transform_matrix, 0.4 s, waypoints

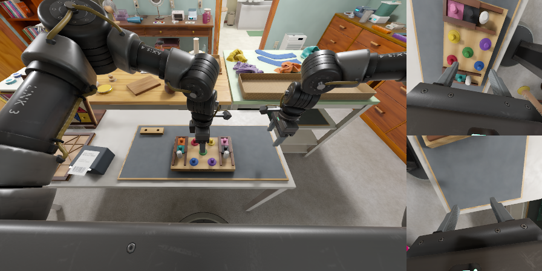R 474 -292 159, 0 0 -100, 100 2 0, 70. L 435 8 168, 1 0 -100, -100 -1 -1, 70. Base. Head 1 53. Camera 125 1 624, 60 1 -80, 2 -100 0
right matrix: -0.015 1.000 0.004 0.474 1.000 0.015 -0.002 -0.292 -0.002 0.004 -1.000 0.159; gripper: 0.070
left matrix: 0.012 -1.000 0.006 0.435 -1.000 -0.012 0.001 0.008 -0.001 -0.006 -1.000 0.168; gripper: 0.070
base: 0.000 0.000 0.000
head: 0.015 0.926

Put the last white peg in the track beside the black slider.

right matrix: -0.014 1.000 0.003 0.474 1.000 0.014 -0.003 -0.292 -0.003 0.002 -1.000 0.159
left matrix: 0.013 -1.000 0.000 0.433 -1.000 -0.013 0.006 0.152 -0.006 0.000 -1.000 0.167
